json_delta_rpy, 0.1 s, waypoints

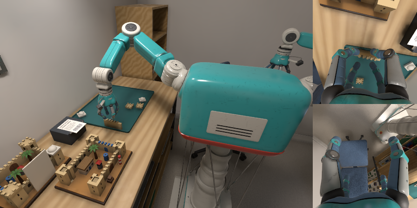R 345 -240 261, 0 0 -100, 0 100 0, 126, tips 0 -73 123, 72 0 123, 0 72 123, -72 0 123. L -70 559 123, -1 0 -100, -82 58 1, 38, tips 0 26 123, 25 0 123, 0 -25 123, -25 0 123. Base. Camera -661 158 632, 81 22 -54, 27 -96 1

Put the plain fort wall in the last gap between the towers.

{"right": {"position": {"x": 0.2, "y": -0.9, "z": -0.7}}, "left": {"position": {"x": 18.2, "y": 12.3, "z": -6.9}, "rotation": {"roll": 0.2, "pitch": -0.4, "yaw": -7.0}, "thumb": {"thumb_x": 0.0, "thumb_y": -0.1, "thumb_z": 0.0}, "index": {"index_x": 0.4, "index_y": 0.0, "index_z": -0.1}, "middle": {"middle_x": 0.0, "middle_y": 0.1, "middle_z": 0.0}, "ring": {"ring_x": 0.3, "ring_y": 0.0, "ring_z": -0.1}}, "base": {"forward": 0.1, "left": 0.0, "turn_left": 0.0}}
